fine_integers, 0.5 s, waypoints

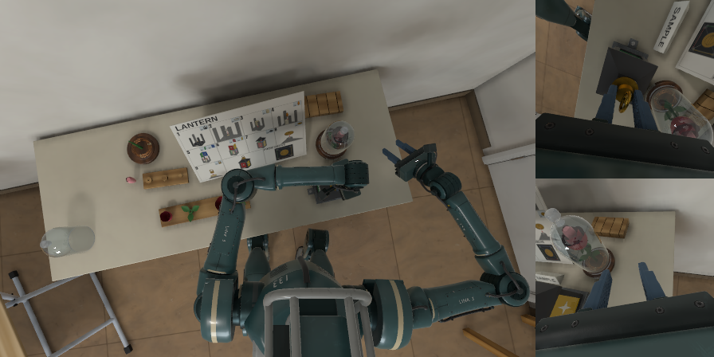R 513 -299 943, 63 43 -64, 57 -82 0, 42. L 391 -122 943, -1 -1 -100, 93 36 -1, 25. Base. Camera 288 101 1922, 11 0 -99, 4 -100 0
51264,-29928,94337,-25210,-7820,-11769,4244,39119,-12168,94308,-17693,-25935,139,2520,0,0,0

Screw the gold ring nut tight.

51153,-29887,94350,-25209,-7819,-11768,4244,39115,-12157,94341,-17711,-25908,149,3919,-1,-5,0
